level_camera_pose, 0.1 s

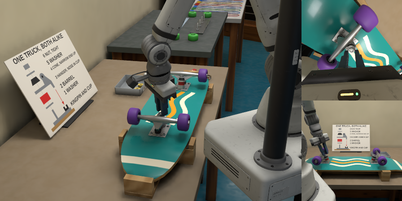R 21 526 1048, 7 97 25, -51 -18 84, 18. Base. Camera 1489, -1 43 90, 100 3 0
R505632512507597525449482584018 B500500500

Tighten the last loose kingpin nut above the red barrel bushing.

R505631513507597525418491556018
